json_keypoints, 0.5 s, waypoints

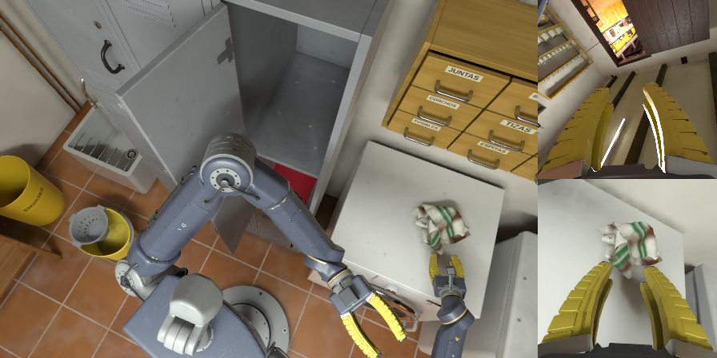R 693 -479 933, 81 33 -49, 48 -85 22, 47. L 255 -347 1392, -35 -93 12, 87 -28 42, 51. Camera 132 -128 2229, 31 25 -92, 60 -80 -1
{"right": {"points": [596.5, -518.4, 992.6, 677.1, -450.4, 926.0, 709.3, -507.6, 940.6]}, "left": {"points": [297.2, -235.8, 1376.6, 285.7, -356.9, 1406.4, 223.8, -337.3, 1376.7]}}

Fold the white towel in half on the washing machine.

{"right": {"points": [598.3, -524.3, 989.2, 680.2, -459.2, 921.9, 710.8, -515.6, 936.7]}, "left": {"points": [298.1, -235.2, 1370.7, 289.7, -356.7, 1398.8, 228.1, -338.8, 1370.3]}}
